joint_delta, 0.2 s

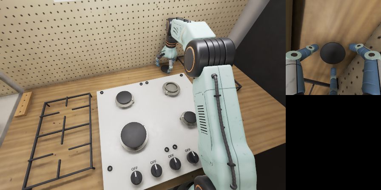R joints 14 40 53 3 74 -6, 614 -146 845, 0 0 -100, 99 -14 0, 91, tips 0 -52 147, 47 27 147, -47 28 147. Torso joints 109. Base. Head -17 53. Camera 65 188 1350, 58 -18 -79, -30 -96 0

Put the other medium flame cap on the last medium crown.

R500501514500485500485t500502500i490494500m510494500 B500500500
